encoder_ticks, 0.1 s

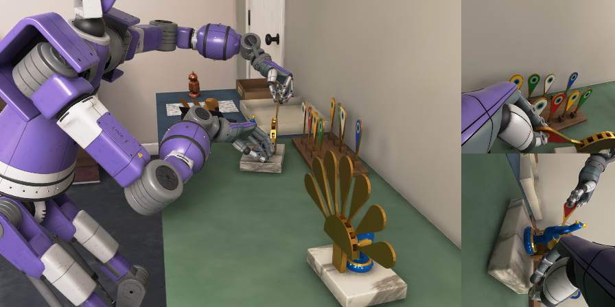R joints 67 8 -76 106 -14 -68 10, 490 149 870, 73 -14 -67, 37 90 22, 4, tips 15 37 124, 21 56 125, 4 56 126, -12 57 122. L joints 95 82 -75 83 133 -48 0, 525 377 975, -3 -71 -71, -100 -4 8, 0, tips 15 -37 124, 23 -51 126, 6 -54 125, -10 -43 56. Torso joints 409. Base. Camera 542 -1119 1371, -11 93 -36, 99 11 -2
2816,2135,1178,3253,1884,1278,2164,4,15,37,124,21,56,125,4,56,126,-12,57,122,3130,2978,1197,2994,3556,1498,2051,0,15,-37,124,23,-51,126,6,-54,125,-10,-43,56,409,0,0,2048

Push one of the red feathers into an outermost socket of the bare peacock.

2807,2137,1174,3240,1872,1293,2172,4,15,37,124,21,56,125,4,57,125,-12,58,122,3132,2979,1194,3003,3542,1503,2072,0,20,-62,114,21,-43,122,5,-45,121,-10,-42,56,409,0,0,2048
